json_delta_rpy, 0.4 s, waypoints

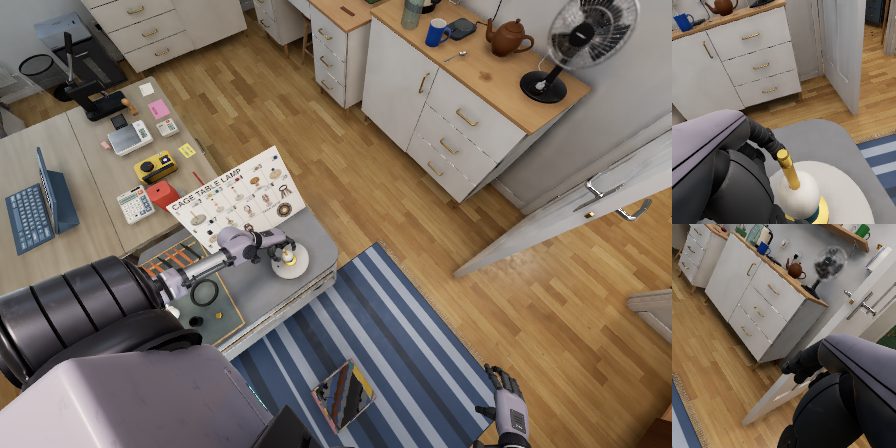R 387 -376 158, 21 12 -97, 91 34 23, 96, tips 15 -12 123, 26 106 124, 5 106 125, -16 106 122, -40 102 103. L 262 361 99, -4 -33 -94, -100 0 4, 32, tips 15 -14 124, 23 -79 126, 5 -43 74, -11 -40 66, -27 -38 59. Base. Head 44 67. Camera 202 40 1008, 28 27 -92, 69 -72 0

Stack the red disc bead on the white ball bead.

{"right": {"position": {"x": -0.1, "y": 0.7, "z": 0.1}, "thumb": {"thumb_x": 0.0, "thumb_y": 0.1, "thumb_z": 0.0}, "index": {"index_x": 0.0, "index_y": -0.1, "index_z": 0.0}, "middle": {"middle_x": 0.0, "middle_y": -0.1, "middle_z": 0.0}, "ring": {"ring_x": 0.0, "ring_y": -0.1, "ring_z": 0.0}, "little": {"little_x": 0.0, "little_y": -0.1, "little_z": 0.0}}, "left": {"position": {"x": -41.5, "y": 36.6, "z": 46.0}, "rotation": {"roll": 4.9, "pitch": 4.7, "yaw": -13.7}, "grip": 0.32, "thumb": {"thumb_x": 0.1, "thumb_y": -0.1, "thumb_z": 0.0}, "index": {"index_x": 0.3, "index_y": 0.5, "index_z": 0.0}, "middle": {"middle_x": 0.0, "middle_y": 0.0, "middle_z": 0.2}, "ring": {"ring_x": -0.3, "ring_y": -0.2, "ring_z": -0.7}, "little": {"little_x": -0.2, "little_y": 0.0, "little_z": -0.4}}, "base": {"forward": 0.1, "left": 0.0, "turn_left": 0.0}}
